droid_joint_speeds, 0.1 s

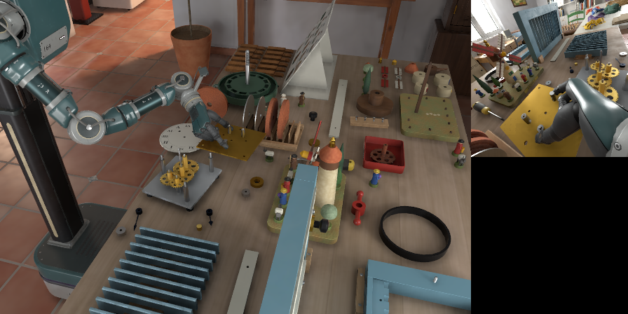R joints 37 2 -55 77 -31 -94 149, 652 0 888, 79 7 -60, 10 -99 1, 58, tips 12 -2 125, 13 97 126, 6 45 62, -10 43 56, -21 42 51. Torso joints 732. Base. Camera 952 -994 1622, -21 76 -62, 97 25 -2

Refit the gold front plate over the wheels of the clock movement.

[0.19, 0.07, -0.08, 0.21, 0.20, -0.24, -0.10, 0.55, 0.000, 0.000, 0.000, 0.000, 0.000, 0.000, 0.000, 0.000, 0.000, 0.000, 0.000, 0.000, 0.000, 0.000, 0.000, -0.008, 0.000, 0.000, 0.00]
